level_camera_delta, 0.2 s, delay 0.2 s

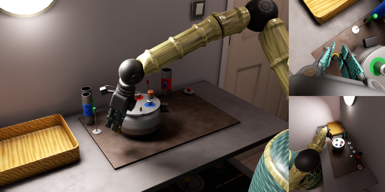R -122 575 920, -32 94 12, 36 0 93, 22. Base. Camera 702, -1 45 89, 100 2 0

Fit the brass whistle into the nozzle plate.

R553431550499515500487 B500500500
